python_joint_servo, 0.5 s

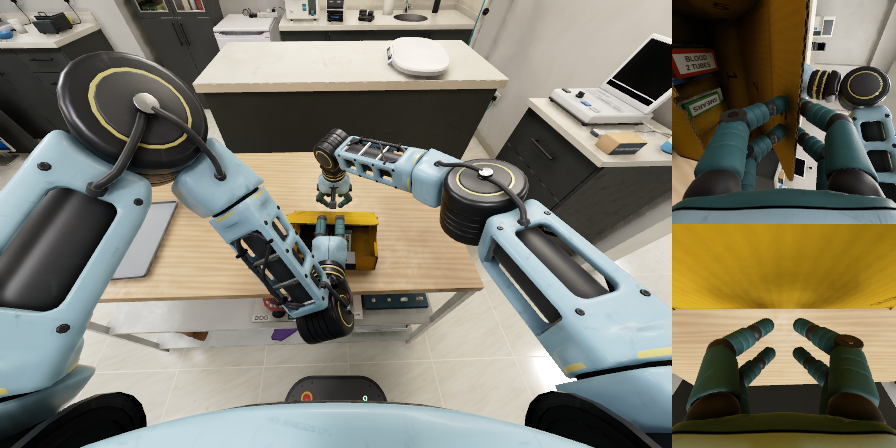R joints 86 -3 -105 45 86 -67 -37, 621 4 112, 26 0 -97, 2 100 0, 19, tips 19 -18 131, 19 17 131, -19 18 131, -19 -18 131. L joints 114 -8 -134 127 31 -101 -30, 443 9 217, 97 -3 -24, 24 0 97, 0, tips 18 10 131, 19 -2 128, -19 -3 129, -19 11 130. Torso joints 751. Base. Head 0 52. Camera 130 0 623, 61 0 -79, 0 -100 0
right.servo_j([1.505, -0.050, -1.838, 0.789, 1.500, -1.169, -0.650])
right.gripper.move(0.019)
right.move_thumb(0.019, -0.018, 0.131)
right.move_index(0.019, 0.017, 0.131)
right.move_middle(-0.019, 0.018, 0.131)
right.move_ring(-0.019, -0.018, 0.131)
left.servo_j([1.991, -0.137, -2.331, 2.225, 0.538, -1.758, -0.525])
left.gripper.move(0.000)
left.move_thumb(0.018, 0.010, 0.131)
left.move_index(0.019, -0.002, 0.128)
left.move_middle(-0.019, -0.003, 0.129)
left.move_ring(-0.019, 0.011, 0.130)
torso.move(0.751)
base.move(0.000, 0.000, 0.000)
head.move(-0.002, 0.909)

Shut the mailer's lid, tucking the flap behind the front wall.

right.servo_j([1.496, -0.019, -1.851, 0.865, 1.475, -1.152, -0.595])
right.move_index(0.019, 0.018, 0.131)
left.servo_j([1.798, 0.024, -2.248, 2.219, 0.342, -1.858, -0.732])
left.move_thumb(0.018, -0.013, 0.117)
left.move_index(0.019, 0.021, 0.112)
left.move_middle(-0.019, 0.026, 0.108)
left.move_ring(-0.019, -0.019, 0.110)
torso.move(0.752)
